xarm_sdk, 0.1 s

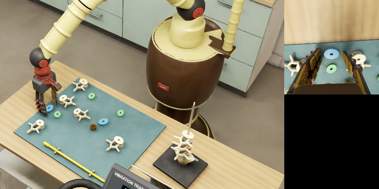R 654 -316 37, -1 1 -100, -100 2 1, 61. Base. Camera 1500 678 1417, -60 -37 -72, -57 82 5
arm.set_servo_cartesian([654.0, -315.7, 36.9, 179.2, 0.4, -90.9])
arm.set_gripper_position(391)
base.move(0.0, 0.0, 0.0)

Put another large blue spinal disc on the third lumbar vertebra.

arm.set_servo_cartesian([654.2, -316.2, 30.7, 179.5, 0.3, -90.9])
base.move(-0.1, 0.0, 0.0)
